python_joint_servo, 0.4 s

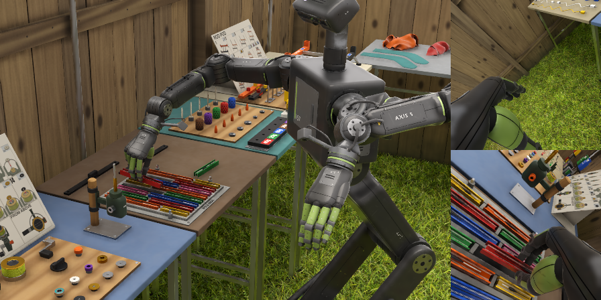R joints 76 59 -92 94 83 -39 -13, 533 -258 860, 8 -7 -99, 69 72 1, 14, tips 15 32 124, 24 60 125, 6 61 125, -10 42 56, -22 42 51. L joints 48 129 -51 127 81 -55 58, 290 529 1058, 0 0 -100, -76 -65 0, 96, tips 15 12 123, 21 -106 124, 4 -106 125, -13 -107 122, -28 -104 102. Torso joints 410. Base. Camera 834 1650 1753, -27 -88 -39, -96 28 1
right.servo_j([1.328, 1.037, -1.603, 1.649, 1.457, -0.679, -0.228])
right.gripper.move(0.014)
right.move_thumb(0.015, 0.032, 0.124)
right.move_index(0.024, 0.060, 0.125)
right.move_middle(0.006, 0.061, 0.125)
right.move_ring(-0.010, 0.042, 0.056)
right.move_little(-0.022, 0.042, 0.051)
left.servo_j([0.838, 2.245, -0.881, 2.210, 1.416, -0.960, 1.017])
left.gripper.move(0.096)
left.move_thumb(0.015, 0.012, 0.123)
left.move_index(0.021, -0.106, 0.124)
left.move_middle(0.004, -0.106, 0.125)
left.move_ring(-0.013, -0.107, 0.122)
left.move_little(-0.028, -0.104, 0.102)
torso.move(0.410)
base.move(0.000, 0.000, 0.000)

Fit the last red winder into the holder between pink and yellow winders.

right.servo_j([1.310, 1.030, -1.604, 1.634, 1.466, -0.668, -0.248])
right.gripper.move(0.000)
right.move_thumb(0.016, 0.043, 0.121)
right.move_index(0.023, 0.055, 0.123)
right.move_middle(0.006, 0.055, 0.123)
right.move_ring(-0.010, 0.042, 0.057)
